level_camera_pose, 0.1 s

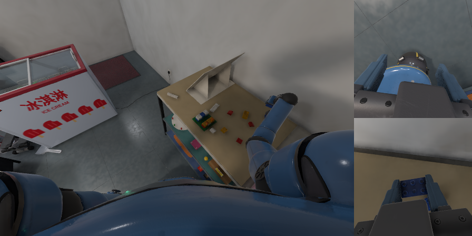R 662 638 534, 37 76 53, 82 0 -57, 46. L -460 1080 -31, 0 100 0, 6 0 100, 94. Base. Camera 1582, 0 84 55, 100 0 0
R665660384537576553582500443046 L385770242500600500506500600094 B500500500

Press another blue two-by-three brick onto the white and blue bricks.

R649656382528576558590500457035
